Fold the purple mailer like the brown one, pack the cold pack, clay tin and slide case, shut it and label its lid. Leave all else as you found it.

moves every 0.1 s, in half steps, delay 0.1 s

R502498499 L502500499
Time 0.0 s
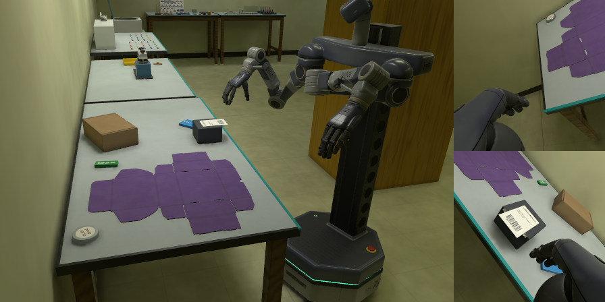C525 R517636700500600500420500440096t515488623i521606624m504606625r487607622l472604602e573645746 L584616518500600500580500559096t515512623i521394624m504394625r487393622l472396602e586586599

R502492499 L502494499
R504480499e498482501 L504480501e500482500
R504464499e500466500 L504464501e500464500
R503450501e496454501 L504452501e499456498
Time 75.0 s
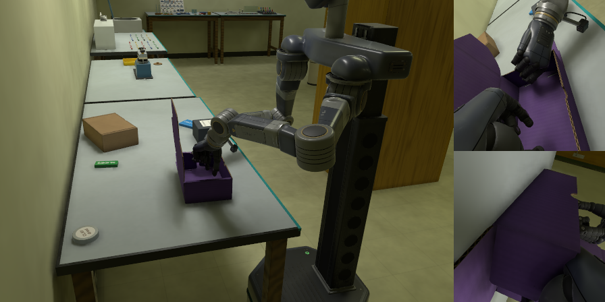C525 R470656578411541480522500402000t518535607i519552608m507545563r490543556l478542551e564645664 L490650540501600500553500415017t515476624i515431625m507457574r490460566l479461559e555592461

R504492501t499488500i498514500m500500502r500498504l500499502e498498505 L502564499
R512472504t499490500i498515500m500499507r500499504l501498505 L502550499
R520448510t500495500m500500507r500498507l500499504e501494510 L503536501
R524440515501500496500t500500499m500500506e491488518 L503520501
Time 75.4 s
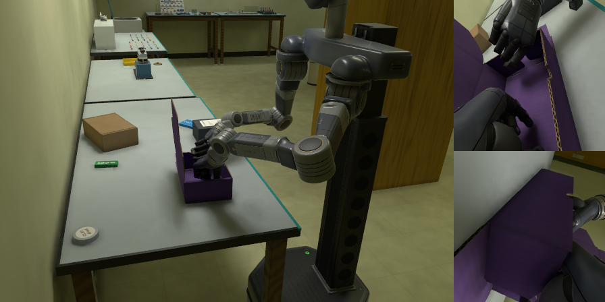C525 R471653578411541479522500403015t517525607i518564608m507544565r490541559l478540553e564644665 L490664540500600501553501415017t515476624i515431625m507457574r490460566l478461559e556600463

R520446521502500487500t500500499i500502499m500500505r500501503l500500502e481488517
R507468533507498464500r500500502e448478526
R500486549510498442500t500498500i500502500r500500502e416462537
R495492554511496433500m500500501l501500502 Lt499498500
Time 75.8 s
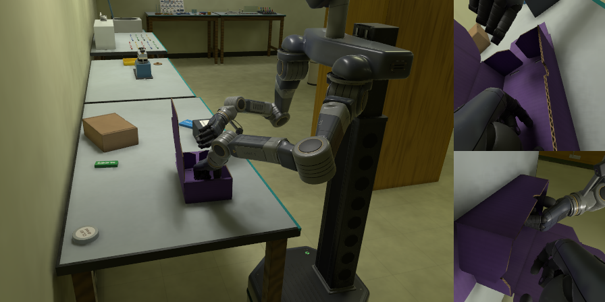C525 R475643583417553480523499403018t517524606i517569607m507544573r490541564l478540557e559641670 L490665541500600500553501415018t515477624i515431625m507457574r490460566l478461559e555600463

R494492557511496433500t500498500i500502500r500500502 Lt499498500i500499500
R494490557511498433500
R494492555510498431500t499498500i499502500l500499501 Lt499497500
R494496555510496431500 Lt500496500i501502500
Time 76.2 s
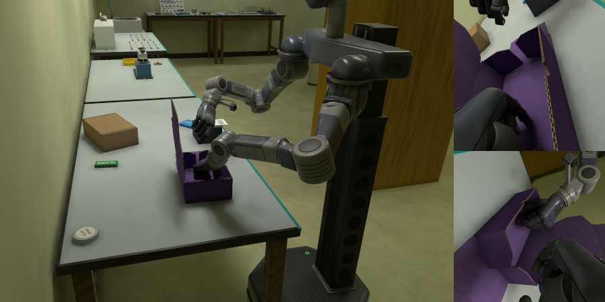C525 R476643596454588484524494403021t517522606i517571608m506544574r490541566l479540559e539628679 L490665541500600500553500415018t515477624i515431625m507457574r490460566l478461559e555600463

R491502554510496435500t499497500i499503500e437444502 Lt500492499i501507499m500500498r500500498l500500498
R489524548508498455500t500498500i500502500 Lt500490498i501509498m500500497r500500497l501500497
R486548541505500477500t500497500i500503500 Lm500500497
R487568536503500490500 Lt499500500i499494501m500500502r500500502l500500502
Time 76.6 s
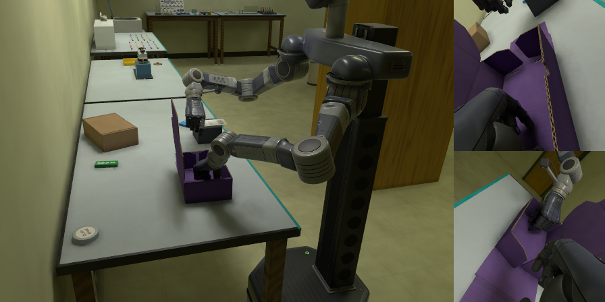C525 R475645607498599489522490403025t516519606i516574608m506544574r490541566l478539559e527617680 L490665540500600500553500415014t516476624i516437624m507457572r490460564l478461558e555600463

R485576537i500502500 Lm500500502r500500502l500500502
R483578536e513518495 Lr500500502
R485572530t500499500e509514495 Li499495501m499500501r500500501l500500501
R492544520e505508496 Lt499499501
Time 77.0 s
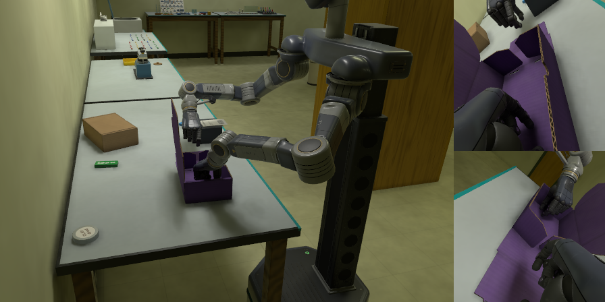C525 R472660615502599490522489403028t516518606i516577608m506544574r490541566l478539559e529621678 L490665541500600500553500415016t515477624i516434624m507457573r490460565l479461559e555600463

Li499495501
R500500500 Li499495501
Li499496501
Lt500498500
hold
R499498498
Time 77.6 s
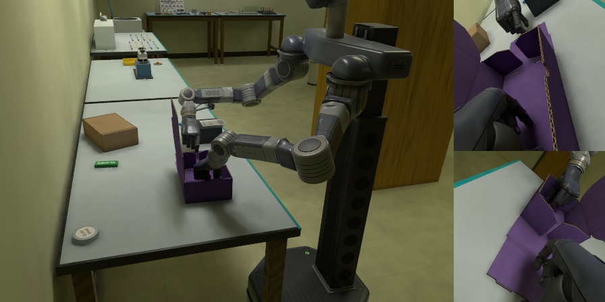C525 R471666618502599490522490403028t516517606i516577608m506544574r490541566l478539559e530622678 L490665541500600500553500415018t515477625i515431625m506457574r490460566l478461559e555600463

hold
R499500498 Lt500497500
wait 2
R502512493497500499500
R501524485496498499500
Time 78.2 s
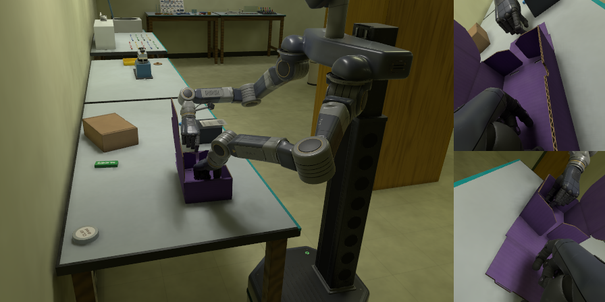C525 R471666618502599490522490403028t516517606i516577608m506544574r490541566l478539559e530622678 L490665541500600500553500415018t515476625i515431626m506457574r490460566l478461559e555600463

R504518475
R507506472
R506502481 Lt500497499i500497500
R506502485497500499500 Lt500496499
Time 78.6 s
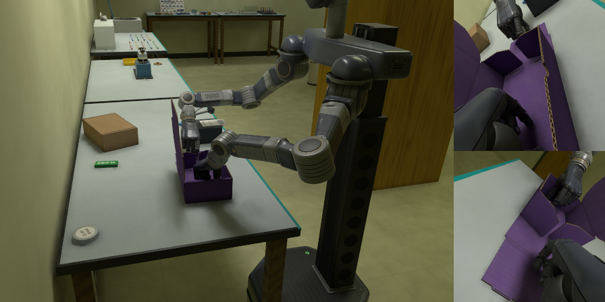C525 R471669614502599489522489403031t516515607i516577608m506544574r490541566l478539559e530624676 L490665541500600500553500415018t515477625i515431626m506457574r490460566l478461559e555600463

R505496490484500495500
R504486492470500491500t499504499
R504480494465498491500
R504476494463498491500t499505498e504510492 Lt499494499i499496501
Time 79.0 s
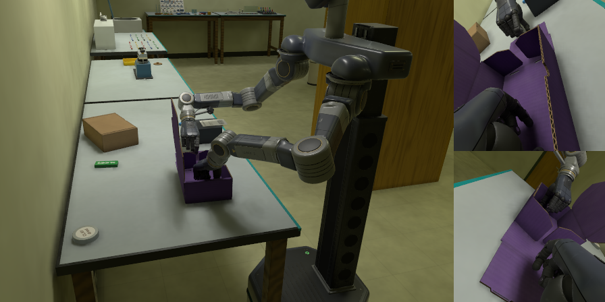C525 R471667614505597475521474406032t517514608i516577608m506544574r490541566l478539559e531626675 L490665541500600500553500415019t515477624i515431625m506457574r490460566l478461559e555600463

R504474494463500491500t499506497
R502472495465500491500
R504468492465498491500t500505498 Lt501496500
R503464490470498493500 Lt501498500
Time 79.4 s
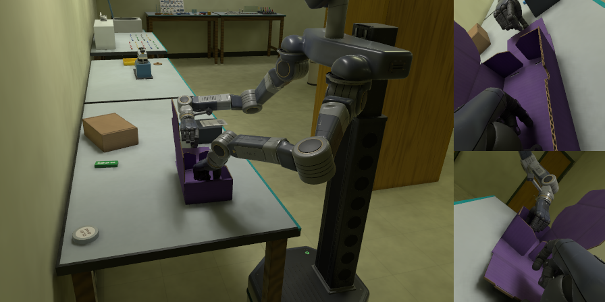C525 R472661613511586451519450416027t516518606i516577608m506544574r490541566l478539559e531628673 L490665541499600501553501415014t514473624i515431625m506457574r490460566l478461559e556600463

R506458481486500496500t500502499
R509450471504500501500e499492509 Lt501499501
R511446464516500503500t499499500e494482515 Lt502500501
R512450456521500506500e487480513
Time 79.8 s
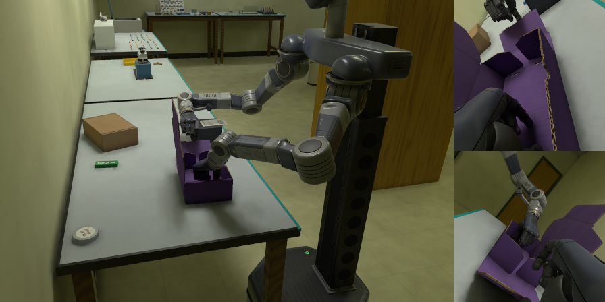C525 R472651609512584446519445419025t516520605i516577608m506544574r490541566l478539559e531629673 L490665541499600501553501415014t514473624i515431625m506457574r490460566l478461559e556601463

R517456444521500506500t500498501e483482506 Lt502501501
R519460432518500504500e477482500 Lt502502501
R520466428516500503500t500499501 Lt502503501
R520470428514500504500t500499500
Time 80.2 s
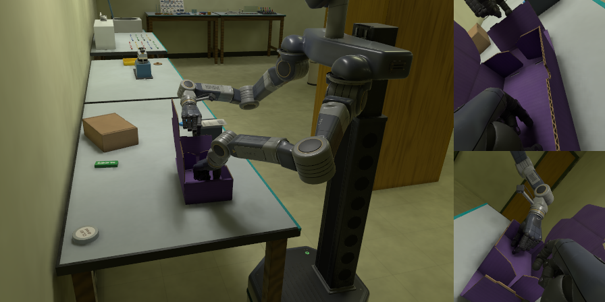C525 R475642597509591460520459411028t516518606i516577608m506544574r490541566l478539559e528624674 L490665541500600500553501415014t514473624i515430626m506457574r490460566l478461559e556600463

R520474428510500503500 Lt503504500
R519480426505500502500e468486479
R519490426e471492476 Lt503505501
R519498426496500499500e479504471 Lt503504501
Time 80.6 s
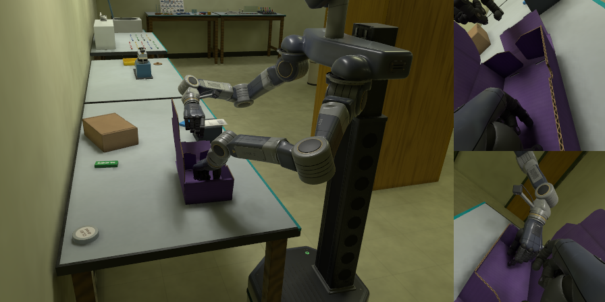C525 R479638581508594466521465409029t516517607i516577608m506544574r490541566l478539559e521621671 L490665541499600501553501415015t514474624i515431625m506457574r490460566l478461559e556600463

R520506428489500498500 L506512498499498498500t503505501
R516508442487500498500
R502494495498502501500 Lt503506501
R487480553511502502500
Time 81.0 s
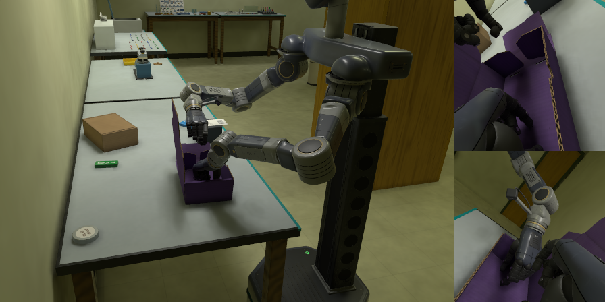C525 R482639568509592461521460411028t516517607i516577608m506544574r490541566l478539559e518624665 L490665541500600501554501416015t515474624i515431625m506457574r490460566l478461559e556600463

R480482583521500506500e497460539 Lt503505501
R481492585525500506500e495454540
R480490583527500505500e493454536
R480484583525500506500e497456533 Li499497501
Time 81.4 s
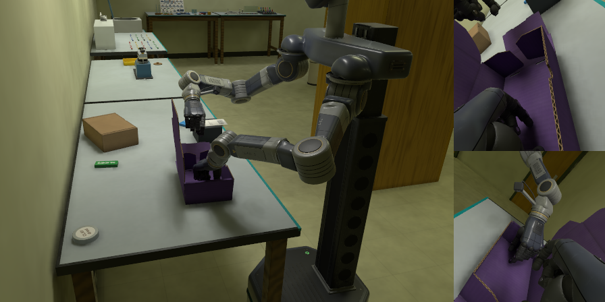C525 R478636585505597476522475406028t516517607i516577608m506544574r490541566l478539559e518617672 L490665541500600501554501416018t516477624i515430625m506457574r490460566l478461559e556600463

R481482591507500502500e518480534 Lt501503501
R480482602484500495500e538506531
R480488613465498491500e548526524
R480494608456498490500e541530514 Lt500502500i499498500
